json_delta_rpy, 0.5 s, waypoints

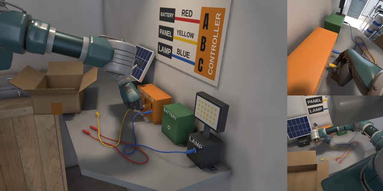R 568 -58 951, 38 6 -92, -15 -98 -13, 0, tips 17 35 106, 19 55 108, 7 45 63, -10 43 55, -22 42 50. Base. Camera 87 -869 1410, 48 79 -38, 86 -51 3

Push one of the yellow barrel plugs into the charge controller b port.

{"arm": {"position": {"x": 8.9, "y": -2.6, "z": 1.5}, "rotation": {"roll": 0.0, "pitch": -0.2, "yaw": -0.3}, "thumb": {"thumb_x": 4.7, "thumb_y": 20.8, "thumb_z": -12.9}, "index": {"index_x": 5.0, "index_y": -19.1, "index_z": -15.0}, "middle": {"middle_x": 0.0, "middle_y": 0.0, "middle_z": 0.1}, "ring": {"ring_x": -0.1, "ring_y": 0.2, "ring_z": -0.4}, "little": {"little_x": 0.4, "little_y": 0.0, "little_z": 0.1}}, "base": {"forward": 0.2, "left": 0.0, "turn_left": 0.0}}
